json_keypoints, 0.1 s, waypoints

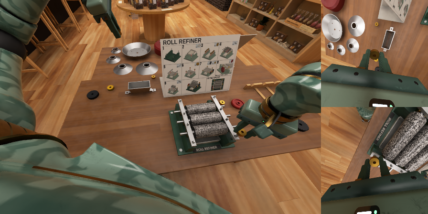R 395 -174 967, 0 0 -100, 23 97 0, 25. L 524 378 1149, 35 -1 -94, -81 -50 -30, 25. Base. Camera 150 29 1320, 53 23 -82, 40 -92 0
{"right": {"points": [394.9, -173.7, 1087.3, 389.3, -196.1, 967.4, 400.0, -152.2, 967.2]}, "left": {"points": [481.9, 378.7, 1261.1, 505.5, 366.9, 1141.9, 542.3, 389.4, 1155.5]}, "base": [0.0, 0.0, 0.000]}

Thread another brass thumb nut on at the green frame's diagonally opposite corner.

{"right": {"points": [393.1, -174.8, 1081.5, 388.1, -192.3, 961.6, 396.9, -158.0, 961.4]}, "left": {"points": [482.8, 378.4, 1261.3, 515.6, 373.5, 1145.6, 532.1, 383.5, 1151.6]}, "base": [-0.1, 0.4, -0.001]}
